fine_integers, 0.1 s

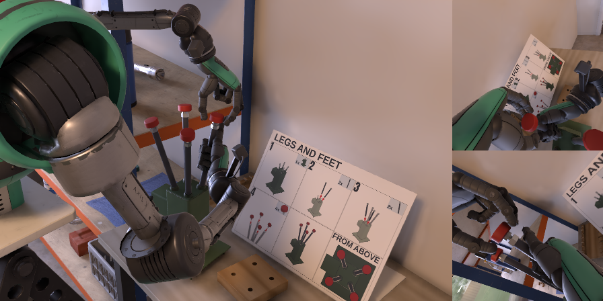R 486 46 318, -13 97 19, 98 16 -14, 0, tips 64 98 77, 23 44 56, 5 45 53, -13 44 54, -28 41 61. L 511 -14 392, -17 13 -98, -73 65 21, 35, tips 15 -21 124, 24 -72 126, 6 -72 126, -9 -39 64, -21 -38 58. Base. Camera -284 -741 897, 66 58 -48, 66 -75 1
48617,4595,31783,-10414,-10298,-10732,0,6401,9770,7676,2285,4426,5619,482,4480,5332,-1268,4393,5351,-2841,4129,6114,51134,-1430,39173,12363,-27599,-2842,3532,1490,-2144,12430,2390,-7153,12566,640,-7199,12576,-948,-3907,6409,-2103,-3847,5796,0,0,0

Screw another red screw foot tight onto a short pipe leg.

48554,4667,31698,-10623,-10516,-10616,0,6413,9554,7986,2308,4662,5636,483,4710,5174,-1300,4572,5220,-2847,4163,6002,51121,-1529,39335,19329,-23907,-3094,3534,1453,-2153,12430,2386,-7102,12561,641,-7206,12573,-948,-4007,6509,-2102,-3851,5943,0,-5,1
